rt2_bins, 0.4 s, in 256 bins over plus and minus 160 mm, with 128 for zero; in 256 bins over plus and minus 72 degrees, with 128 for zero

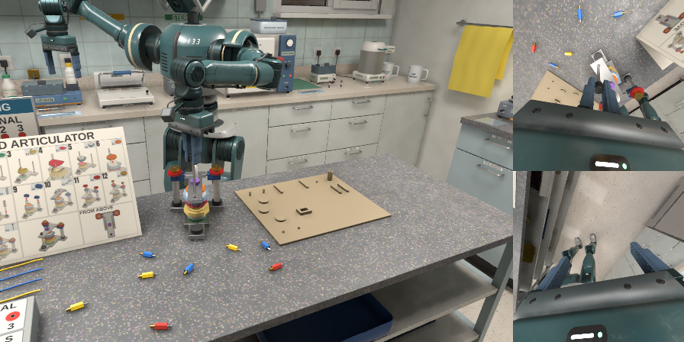R 375 -301 341, 0 0 -100, 0 -100 0, 110. L 587 342 234, -1 1 -100, -23 -97 0, 14. Base. Camera 1299 813 600, -83 -35 -43, -40 92 3

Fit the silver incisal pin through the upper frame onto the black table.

0 128 128 128 128 128 128 0 128 128 122 128 128 128 255 128 128 128
